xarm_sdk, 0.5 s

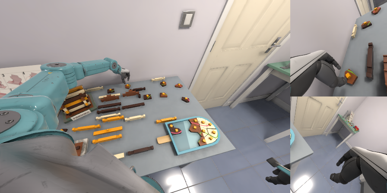R 420 -340 94, 0 0 -100, 84 -55 0, 18, tips 16 24 125, 15 70 125, 7 44 74. L 607 516 63, 0 0 -100, -100 -8 0, 18, tips 15 -24 125, 15 -70 125, 7 -44 74. Base. Head 32 46. Camera 141 43 552, 59 37 -72, 53 -85 0
right.set_servo_cartesian([420.0, -340.3, 93.7, -180.0, 0.2, 56.9])
right.set_gripper_position(158)
right.move_thumb(15.7, 23.7, 124.9)
right.move_index(15.4, 69.6, 125.4)
right.move_middle(6.6, 43.6, 73.8)
left.set_servo_cartesian([607.5, 516.2, 62.6, -180.0, 0.0, -85.4])
left.set_gripper_position(163)
left.move_thumb(15.0, -23.6, 124.6)
left.move_index(15.3, -70.4, 125.3)
left.move_middle(6.6, -43.6, 73.8)
base.move(0.0, 0.0, 0.0)
head.move(32.0, 46.2)

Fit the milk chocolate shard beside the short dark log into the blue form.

right.set_servo_cartesian([419.8, -340.3, 93.9, -180.0, 0.2, 56.9])
right.set_gripper_position(157)
right.move_thumb(15.7, 23.9, 124.9)
right.move_index(15.4, 69.5, 125.4)
right.move_middle(6.6, 43.6, 74.0)
left.set_servo_cartesian([606.2, 510.6, 32.1, -180.1, 0.0, -86.3])
left.set_gripper_position(45)
left.move_thumb(15.1, -33.3, 124.7)
left.move_index(15.3, -61.4, 125.4)
left.move_middle(6.6, -43.7, 74.0)
base.move(0.1, -0.1, 0.0)
